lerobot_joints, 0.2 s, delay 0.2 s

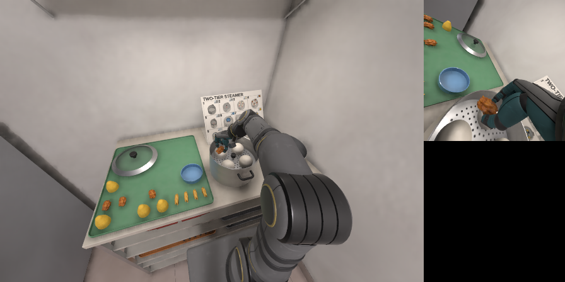R joints 11 -3 -6 110 34 51 -63, 458 -33 175, 0 0 -100, 87 49 1, 14, tips 13 20 105, 13 57 106, 6 37 56. Torso joints 436. Base. Camera 21 135 617, 73 -21 -65, -27 -96 0
{"j1.pos": 10.7, "j2.pos": -3.3, "j3.pos": -6.5, "j4.pos": 110.2, "j5.pos": 34.1, "j6.pos": 51.0, "j7.pos": -63.4, "grip.pos": 17, "thumb_x.pos": 12.6, "thumb_y.pos": 20.3, "thumb_z.pos": 104.6, "index_x.pos": 13.0, "index_y.pos": 56.6, "index_z.pos": 105.6, "middle_x.pos": 5.5, "middle_y.pos": 37.1, "middle_z.pos": 56.1, "t1.pos": 435.9, "forward.pos": 0.0, "left.pos": 0.0, "turn_left.pos": 0.0}

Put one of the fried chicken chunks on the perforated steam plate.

{"j1.pos": 17.3, "j2.pos": 2.6, "j3.pos": -13.0, "j4.pos": 103.9, "j5.pos": 32.2, "j6.pos": 48.3, "j7.pos": -56.8, "grip.pos": 0, "thumb_x.pos": 13.5, "thumb_y.pos": 26.8, "thumb_z.pos": 103.6, "index_x.pos": 13.7, "index_y.pos": 50.7, "index_z.pos": 104.4, "middle_x.pos": 5.5, "middle_y.pos": 37.1, "middle_z.pos": 56.0, "t1.pos": 435.9, "forward.pos": 0.0, "left.pos": 0.1, "turn_left.pos": 0.0}
